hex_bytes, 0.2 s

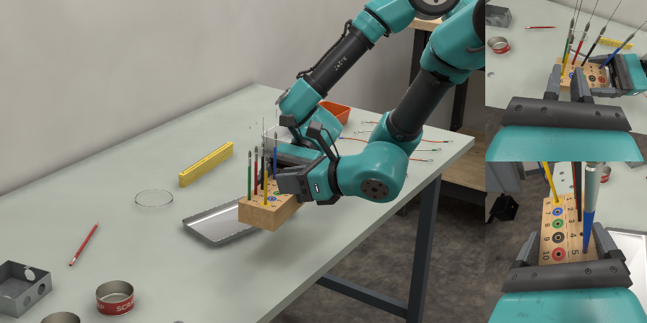R 83 692 1371, -47 35 -81, -86 0 50, 80. L 89 626 1270, -82 32 48, 51 -1 86, 20. Camera 826, 0 42 91, 100 -1 0

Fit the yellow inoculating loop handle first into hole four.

80080080080080080041380B7F88F3800800800C9D
